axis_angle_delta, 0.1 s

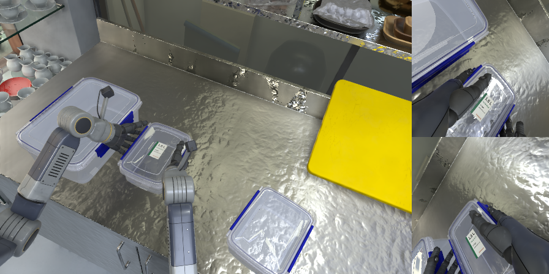R 639 118 113, 33 90 -28, 63 -43 -65, 49, tips 69 88 86, 34 146 93, 6 158 96, -23 147 94, -49 126 79. L 650 159 124, 29 -86 -42, -50 -51 70, 49, tips 69 -88 87, 35 -146 92, 6 -158 97, -23 -150 90, -49 -125 81. Camera 172 -167 843, 62 20 -76, 40 -91 9

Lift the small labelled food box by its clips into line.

right position: -0.1 0.4 -0.1; rotation: 0.91 0.05 0.41 1.7; gripper: 4.7; thumb: 0.0 0.0 0.0; index: 0.0 0.0 0.0; middle: 0.0 -0.6 0.8; ring: 0.0 0.0 0.0; little: -0.1 0.0 -0.2
left position: 0.0 -0.6 -0.2; rotation: -0.99 0.09 -0.15 2.3; gripper: 4.8; thumb: 0.0 0.0 0.0; index: 0.0 0.2 0.3; middle: 0.0 0.1 0.2; ring: -0.1 -0.2 -0.5; little: 0.0 0.8 0.9
